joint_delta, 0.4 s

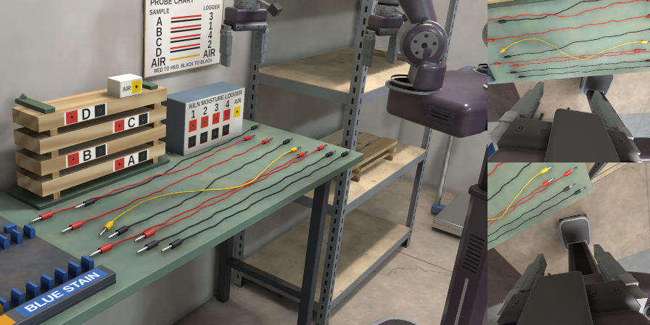R joints -47 7 14 114 0 44 47, 282 48 345, 0 0 -100, 0 -100 0, 94. L joints 43 24 4 97 0 54 -43, 359 471 361, 0 0 -100, 0 -100 0, 94. Torso joints 802. Base. Camera -753 1358 651, 72 -59 -37, -61 -79 7

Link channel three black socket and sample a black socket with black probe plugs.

R500501500499500501501500 L500501500499500501499500 B530602549
